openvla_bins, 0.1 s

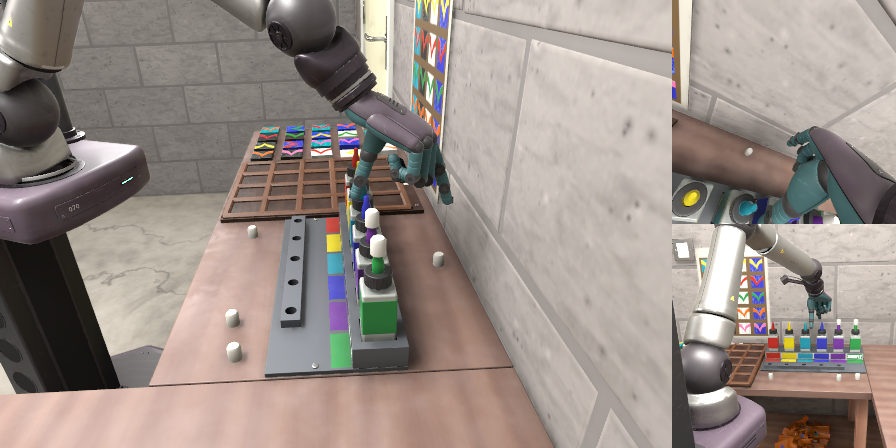R 84 -39 588, 4 88 47, 98 6 -20, 72, tips 15 -12 123, 15 106 124, 6 43 74, -10 40 66, -21 40 59. Base. Camera 370, -4 -88 -47

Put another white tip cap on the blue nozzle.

130 127 129 130 133 130 187 128 128 128 128 126 129 128 128 128 128 128 128 128 128 128 128 128 128
